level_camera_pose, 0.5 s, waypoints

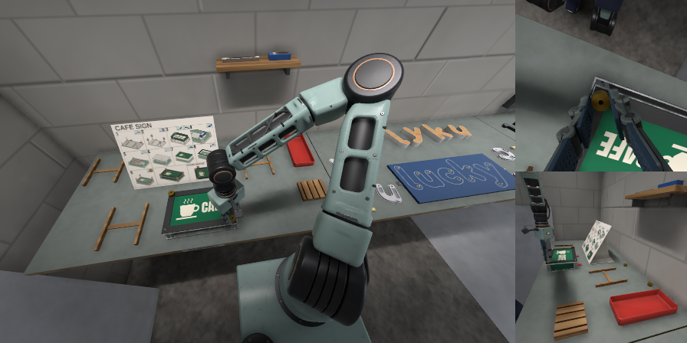R -95 602 279, -2 100 0, -71 -1 -71, 24. Base. Head -8 50. Camera 691, 0 77 64, 100 0 0
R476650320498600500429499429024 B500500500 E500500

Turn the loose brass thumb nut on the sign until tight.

R476651320499600500405499532000
